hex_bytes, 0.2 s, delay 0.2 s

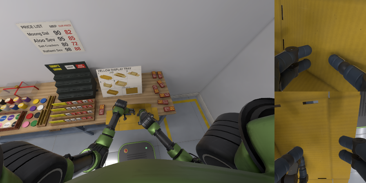R 22 863 265, -17 98 7, 7 8 -99, 53, tips 0 -35 145, 12 36 147, -12 35 146. L -53 916 326, 56 83 8, -82 56 -11, 25, tips 0 21 145, 12 -21 147, -12 -21 147. Base. Camera 945, 0 85 53, 100 0 0

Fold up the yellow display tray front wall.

8359368899928007E09058008008008008008008008008008017FC8028008008008DA800800800800800800800800800800800800
